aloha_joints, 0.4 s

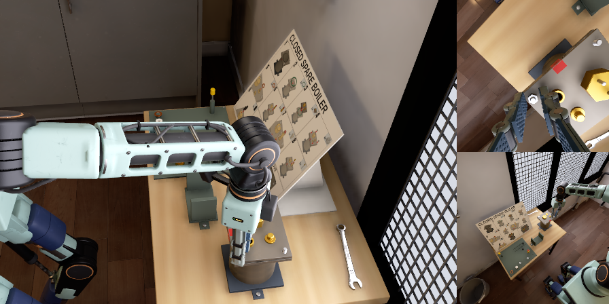R joints 59 62 71 86 -60 75 -139, 559 -183 937, 0 0 -100, 39 92 0, 22. Torso joints 360. Base. Camera 458 -718 1735, 8 71 -70, 100 -7 5
[1.032, 1.086, 1.232, 1.505, -1.047, 1.302, -2.429, 0.16, 0.360, 0.000, 0.000, 0.000]

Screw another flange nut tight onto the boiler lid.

[1.032, 1.086, 1.232, 1.505, -1.047, 1.302, -2.431, 0.00, 0.360, 0.000, 0.000, 0.000]
